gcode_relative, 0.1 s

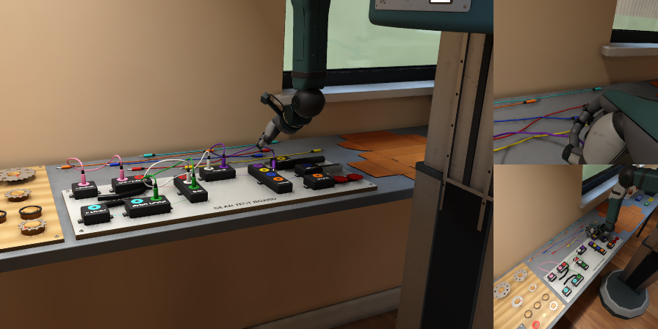R 155 -528 54, 51 -33 -79, -54 -84 0, 0, tips 19 39 107, 20 50 108, 7 40 68. Base. Camera 660 679 426, -35 -89 -31, -93 36 2

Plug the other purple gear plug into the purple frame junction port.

G91 G1 X-9.5 Y-5.6 Z4.7 A0.2 B3.3 C2.0 S0.0
M100 (base) 0.2 0.0 0.1
